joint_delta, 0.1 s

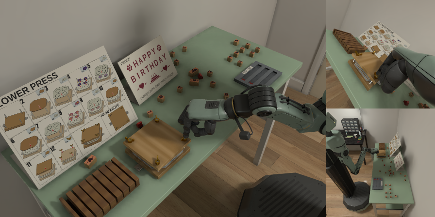R joints -76 4 123 -31 -76 30, 306 495 96, 27 25 -93, 72 59 36, 0, tips 28 53 96, 23 57 149, 8 53 89, -13 48 80. Torso joints 581. Base. Camera -181 922 823, 60 -41 -69, -57 -82 -1

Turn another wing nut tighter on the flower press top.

R550484517603548407500t500500500i500501501m500500500r500500500
